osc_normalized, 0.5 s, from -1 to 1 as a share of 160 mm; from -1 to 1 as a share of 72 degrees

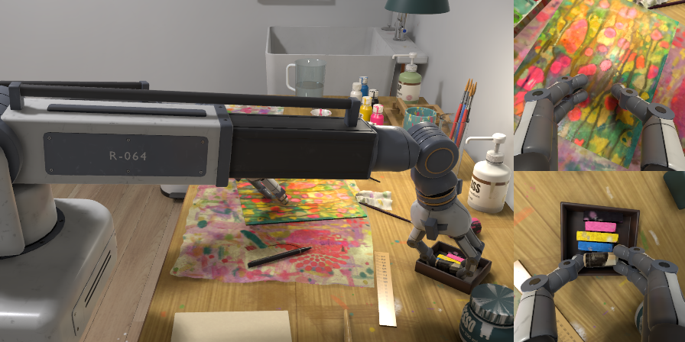R 221 -828 29, 17 -30 -94, -56 -81 16, 36, tips 0 -27 145, 12 26 146, -12 26 146. L 464 -534 27, 32 -52 -79, -84 -54 1, 30, tips 0 24 146, 12 -23 147, -12 -23 147. Camera -551 -527 570, 90 3 -43, 4 -100 0

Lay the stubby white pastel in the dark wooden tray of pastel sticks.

[0.000, 0.000, 0.000, 0.000, 0.000, 0.000, 0.34, 0.000, -0.059, 0.012, 0.000, 0.048, 0.008, 0.000, 0.049, 0.009, 0.000, 0.000, 0.000, 0.000, 0.000, 0.000, 0.52, 0.000, 0.000, 0.000, 0.000, 0.000, 0.000, 0.000, 0.000, 0.000]
